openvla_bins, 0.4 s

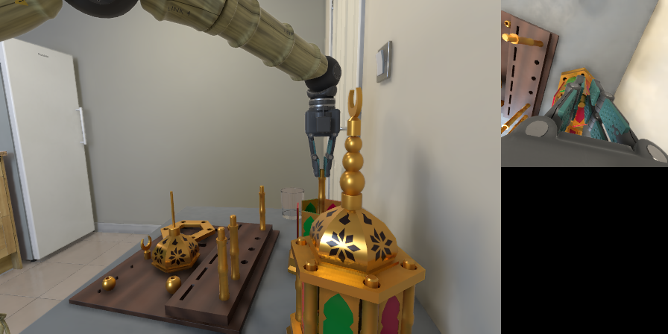R 182 4 673, 4 99 16, 98 -1 -18, 12. Base. Camera 334, -3 -99 -16

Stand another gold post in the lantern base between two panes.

129 155 132 128 128 128 18 128 128 128
